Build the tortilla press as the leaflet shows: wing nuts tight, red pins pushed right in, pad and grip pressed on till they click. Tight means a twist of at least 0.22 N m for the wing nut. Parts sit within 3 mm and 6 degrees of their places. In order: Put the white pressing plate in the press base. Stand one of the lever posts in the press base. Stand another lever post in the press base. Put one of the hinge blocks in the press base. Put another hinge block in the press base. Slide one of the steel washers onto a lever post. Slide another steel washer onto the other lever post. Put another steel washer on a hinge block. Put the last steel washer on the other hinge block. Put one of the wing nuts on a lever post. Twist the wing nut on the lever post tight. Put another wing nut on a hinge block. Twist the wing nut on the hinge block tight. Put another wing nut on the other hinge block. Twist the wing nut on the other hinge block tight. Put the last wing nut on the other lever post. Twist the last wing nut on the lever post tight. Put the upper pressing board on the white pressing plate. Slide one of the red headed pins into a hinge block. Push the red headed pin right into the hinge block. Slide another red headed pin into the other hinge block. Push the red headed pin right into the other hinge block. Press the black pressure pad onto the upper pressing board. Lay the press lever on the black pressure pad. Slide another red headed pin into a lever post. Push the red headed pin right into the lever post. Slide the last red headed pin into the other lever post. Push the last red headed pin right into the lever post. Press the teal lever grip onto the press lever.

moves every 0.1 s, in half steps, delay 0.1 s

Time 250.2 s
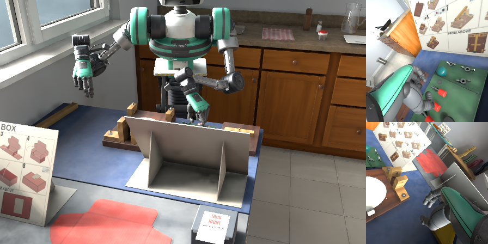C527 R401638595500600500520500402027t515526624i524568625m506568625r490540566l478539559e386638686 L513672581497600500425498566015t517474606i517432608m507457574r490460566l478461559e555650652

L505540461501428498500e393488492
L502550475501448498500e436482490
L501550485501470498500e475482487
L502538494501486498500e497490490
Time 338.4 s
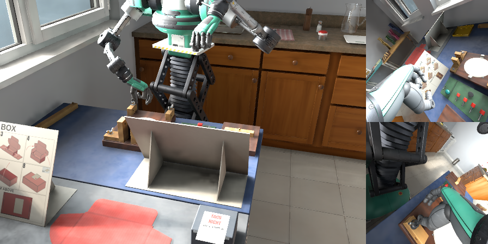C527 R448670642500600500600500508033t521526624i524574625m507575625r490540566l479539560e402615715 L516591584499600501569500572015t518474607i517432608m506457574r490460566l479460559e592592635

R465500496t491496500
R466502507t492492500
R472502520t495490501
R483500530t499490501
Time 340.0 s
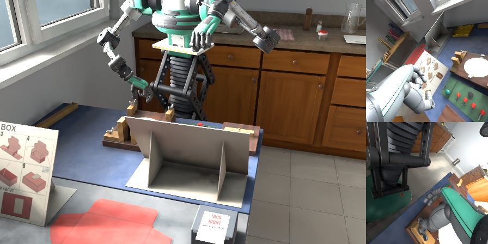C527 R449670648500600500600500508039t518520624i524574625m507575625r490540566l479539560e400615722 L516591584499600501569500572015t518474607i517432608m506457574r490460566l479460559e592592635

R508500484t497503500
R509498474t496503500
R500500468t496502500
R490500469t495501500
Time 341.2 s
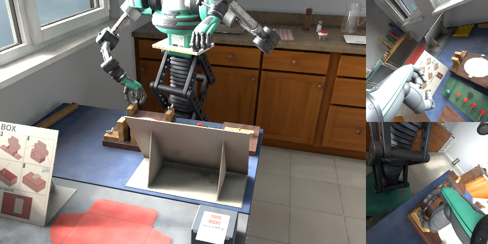C527 R441670645500600500600500508041t510518624i524574625m507575625r490540566l479539560e399614720 L516591584499600501569500572015t518474607i517432608m506457574r490460566l479460559e592592635

R518500527t506498501
R525500519t506500500
R531500509t506503500
R533500497t505505500
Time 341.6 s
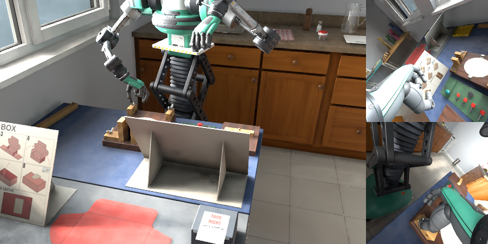C527 R446670649500600500600500508047t515513625i524574625m507575625r490540566l479539560e399614723 L516591584499600501569500572015t518474607i517432608m506457574r490460566l479460559e592592635

R531500485t504507500
R523500476t501508500
R512498470t499508499
R498498468t497507499
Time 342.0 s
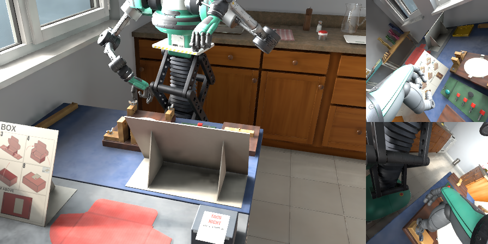C527 R450670645500600500600500508042t520518625i524574625m507575625r490540566l479539560e401616718 L516591584499600501569500572015t518474607i517432608m506457574r490460566l479460559e592592635

R488498468t495505499
R478498473t494503499
R470500483t492501500
R466500495t492498500
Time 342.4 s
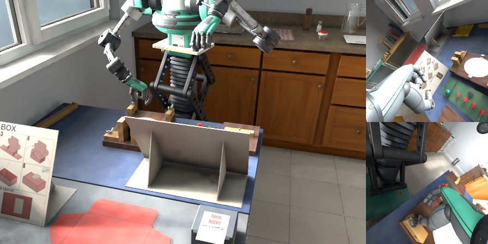C527 R447670641500600500600500508033t518527623i524574625m507575625r490540566l479539560e402615715 L516591584499600501569500572015t518474607i517432608m506457574r490460566l479460559e592592635

R466500507t493494501
R470502519t497492501
R481502530t500492501e480492527
R495500534t502493501
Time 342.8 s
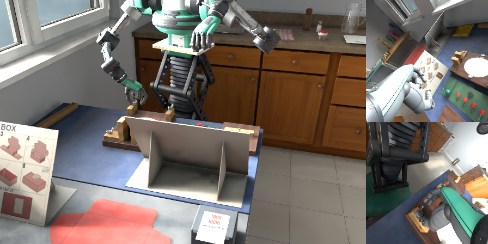C527 R442670644500600500600500508038t510522624i524574625m507575625r490540566l479539560e399614719 L516591584499600501569500572015t518474607i517432608m506457574r490460566l479460559e592592635

R508500532t504494501
R518500527t505497501
R526500517t506500500
R526500509t506503500
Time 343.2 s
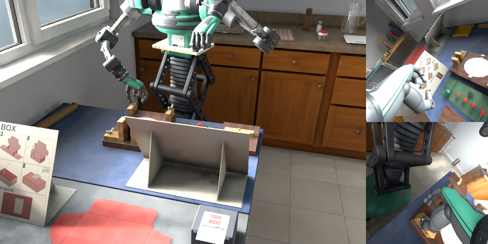C527 R444670649500600500600500508047t512513625i524574625m507575625r490540566l479539560e398614723 L516591584499600501569500572015t518474607i517432608m506457574r490460566l479460559e592592635

R518500504t506505500
R504500499500504500500t505508500
R491500495500516500500t504510499
R482498492500528500500t501502500i500496501m500495500
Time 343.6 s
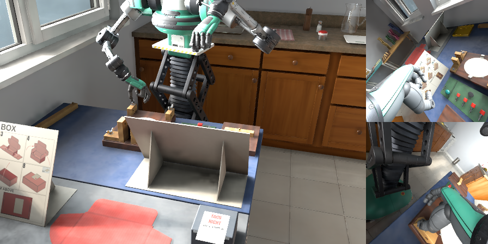C527 R445671649499600500600501503045t516514625i524574625m507575625r490540566l479539560e398614724 L516591584499600501569500572015t518474607i517432608m506457574r490460566l479460559e592592635

R481498489500536500500t499499500i500491501
R484498486498542499500i500495500m500495500
R486500487498546499500i500494500m500494500
R488500492500548500500t499503500i500497500m500499500
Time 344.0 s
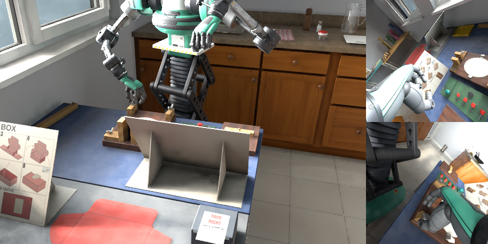C527 R442671647500600500596500473039t516514625i524567626m507568626r490540566l479539560e397614730 L516591584499600501569500572015t518474607i517432608m506457574r490460566l479460559e592592635

R490498492500550500500t500508499i499495499m500498499r500501499l500500499
R491498495499546502500t500505500i500499500m500498500r500500501l501500500
R492500497499536502500t500508500r500500501
R496500499498524499500i500501500
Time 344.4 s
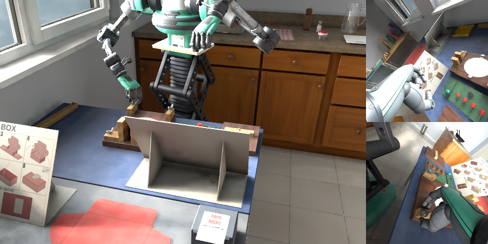C527 R440670645499600501583501444029t515521625i524564626m507565625r490540566l479539560e397614737 L516591584499600501569500572015t518474607i517432608m506457574r490460566l479460559e592592635

R498500499498512499500t500506500
R500500500t500506500
Rt500504499i500498499m500498499r500500499
Rt499502500i501500500m500499500r500501500
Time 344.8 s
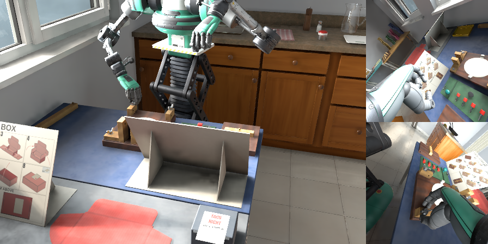C527 R440670645500600500579500439020t516529624i524563625m507564625r490540566l479539560e397614738 L516591584499600501569500572015t518474607i517432608m506457574r490460566l479460559e592592635

Ri500501500
Rm500501500
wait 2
R501498498500516500500
R501498498500532500500
R500498500500538500500
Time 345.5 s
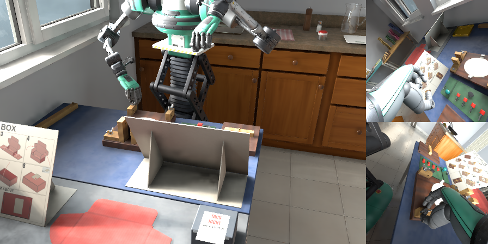C527 R440670645500600500574500433021t515528625i523565625m507565625r490541566l479539560e398615740 L516591584499600501569500572015t518474607i517432608m506457574r490460566l479460559e592592635

R501498498500538500500
R503498499500538500500
R503500499499536502500
R501500498499536502500t501501500
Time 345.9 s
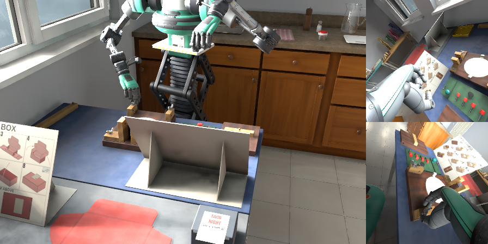C527 R440670645500600500553500415022t513528625i523565625m507565625r490541566l479539560e401617744 L516591584499600501569500572015t518474607i517432608m506457574r490460566l479460559e592592635

R501500498500538500500
R500500500500538500500t503502499m499499500
R500500500499538502500t503503499
R501500498499538502500m499498500
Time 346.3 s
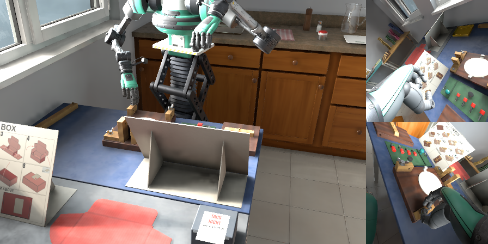C527 R440670644500600500527500404022t513528624i523565625m507566626r490541566l479539560e407621748 L516591584499600501569500572015t518474607i517432608m506457574r490460566l479460559e592592635

R501500498500538500500t504503500
R501500498500536500500t503504499i500499500m500498499
R501500498499536502500t503508498i500497499m500496498r500500498l500500498
R500500500499538502500t503511497i500496499m500495498r500500497
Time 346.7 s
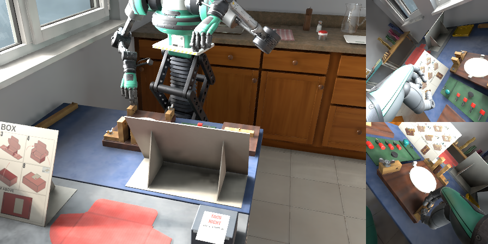C527 R440670644500600500500500400022t513528624i523564625m507566625r490541566l479539560e415625750 L516591584499600501569500572015t518474607i517432608m506457574r490460566l479460559e592592635

R501500498500538500500t503510498l500500497
R501500498500538500500t504510498m499494498r500500497
R499500497500538500500r500500497l501500498
R499500497500538500500t504509498r500500497l501501498
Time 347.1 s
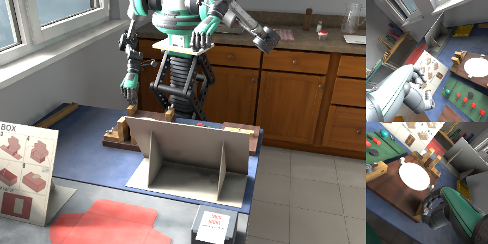C527 R440670644500600499473499404019t511529624i523561624m507566625r490541562l479539556e425629750 L516591584499600501569500572015t518474607i517432608m506457574r490460566l479460559e592592635

R499500497501538503500t504508499m499495499r500500497l500500498
R499500497501538503500t505506499i500501501l500500498
R498500499500536500500t505506499m499496499r499501498l500501498
R498500499500528500500t506505500i500502501m499496499l500501499
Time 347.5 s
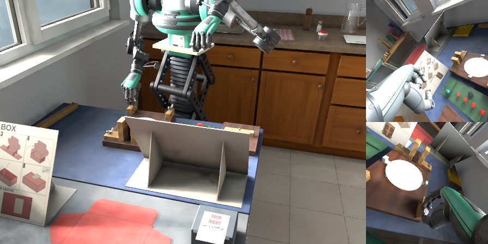C527 R440670643500600499448499415021t509528624i523561625m507566626r491540559l479540554e435632748 L516591584499600501569500572015t518474607i517432608m506457574r490460566l479460559e592592635

R498500499502520501500t506504500m499497499r500501501l500500501
R499500502502516501500t507504500r500500503l500499502
R499500502500514500500i500501500l500499503
R497500501500514500500t507503500r500500503
